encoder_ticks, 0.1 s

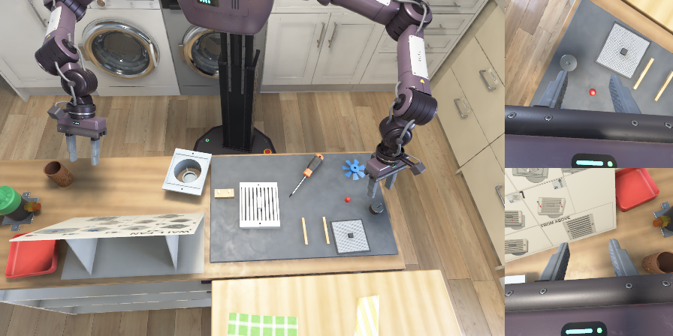R joints 29 56 -30 107 -57 -42 -82, 586 -281 230, 64 2 -77, 3 -100 0, 53. L joints -2 76 -2 90 -66 -24 -58, 461 559 172, 29 19 -94, 63 -78 4, 56. Torso joints 897. Base. Camera 937 237 1000, -48 -6 -87, -20 98 4
2376,2689,1704,3266,1403,1568,1115,53,2020,2916,2026,3069,1292,1778,1390,56,897,0,0,2048

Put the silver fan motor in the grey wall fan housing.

2371,2690,1700,3265,1419,1562,1107,53,2127,2855,1943,2948,1264,1755,1341,56,897,0,0,2048
